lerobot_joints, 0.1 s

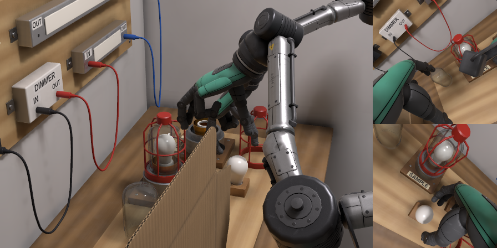R joints 105 49 -108 101 82 -68 54, 498 -172 128, -34 0 -94, 94 2 -34, 64, tips 15 7 124, 24 86 125, 6 86 125, -10 41 66, -21 38 59. L joints 72 16 -54 105 36 -109 60, 497 0 256, 0 0 -100, -100 0 0, 96, tips 15 12 123, 23 -106 124, 6 -106 125, -10 -41 67, -21 -39 60. Torso joints 309. Base. Camera 247 929 736, 28 -85 -45, -95 -31 -1
{"right_j1.pos": 104.8, "right_j2.pos": 48.6, "right_j3.pos": -107.8, "right_j4.pos": 101.4, "right_j5.pos": 81.6, "right_j6.pos": -68.4, "right_j7.pos": 54.0, "right_grip.pos": 67, "right_thumb_x.pos": 14.8, "right_thumb_y.pos": 7.1, "right_thumb_z.pos": 124.3, "right_index_x.pos": 24.0, "right_index_y.pos": 85.9, "right_index_z.pos": 125.4, "right_middle_x.pos": 6.0, "right_middle_y.pos": 86.1, "right_middle_z.pos": 125.2, "right_ring_x.pos": -9.6, "right_ring_y.pos": 40.5, "right_ring_z.pos": 65.6, "right_little_x.pos": -20.9, "right_little_y.pos": 38.5, "right_little_z.pos": 59.2, "left_j1.pos": 71.7, "left_j2.pos": 16.4, "left_j3.pos": -53.6, "left_j4.pos": 104.7, "left_j5.pos": 36.1, "left_j6.pos": -108.5, "left_j7.pos": 59.7, "left_grip.pos": 100, "left_thumb_x.pos": 15.1, "left_thumb_y.pos": 12.3, "left_thumb_z.pos": 123.0, "left_index_x.pos": 23.2, "left_index_y.pos": -105.6, "left_index_z.pos": 124.3, "left_middle_x.pos": 6.0, "left_middle_y.pos": -106.2, "left_middle_z.pos": 125.3, "left_ring_x.pos": -10.4, "left_ring_y.pos": -40.6, "left_ring_z.pos": 66.6, "left_little_x.pos": -21.1, "left_little_y.pos": -38.6, "left_little_z.pos": 60.4, "t1.pos": 309.4, "forward.pos": 0.0, "left.pos": 0.0, "turn_left.pos": 0.0}

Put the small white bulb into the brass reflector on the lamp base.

{"right_j1.pos": 105.6, "right_j2.pos": 48.2, "right_j3.pos": -109.6, "right_j4.pos": 101.2, "right_j5.pos": 81.9, "right_j6.pos": -67.2, "right_j7.pos": 54.1, "right_grip.pos": 67, "right_thumb_x.pos": 14.9, "right_thumb_y.pos": 6.4, "right_thumb_z.pos": 124.3, "right_index_x.pos": 24.0, "right_index_y.pos": 85.7, "right_index_z.pos": 125.3, "right_middle_x.pos": 6.0, "right_middle_y.pos": 85.8, "right_middle_z.pos": 125.2, "right_ring_x.pos": -9.6, "right_ring_y.pos": 40.6, "right_ring_z.pos": 65.1, "right_little_x.pos": -20.6, "right_little_y.pos": 38.5, "right_little_z.pos": 59.2, "left_j1.pos": 71.9, "left_j2.pos": 16.3, "left_j3.pos": -53.5, "left_j4.pos": 104.6, "left_j5.pos": 36.2, "left_j6.pos": -108.7, "left_j7.pos": 59.6, "left_grip.pos": 100, "left_thumb_x.pos": 15.1, "left_thumb_y.pos": 12.0, "left_thumb_z.pos": 123.1, "left_index_x.pos": 22.6, "left_index_y.pos": -105.7, "left_index_z.pos": 124.2, "left_middle_x.pos": 5.5, "left_middle_y.pos": -106.2, "left_middle_z.pos": 125.3, "left_ring_x.pos": -10.4, "left_ring_y.pos": -40.7, "left_ring_z.pos": 66.6, "left_little_x.pos": -20.6, "left_little_y.pos": -38.4, "left_little_z.pos": 60.9, "t1.pos": 307.5, "forward.pos": 0.0, "left.pos": 0.0, "turn_left.pos": 0.0}
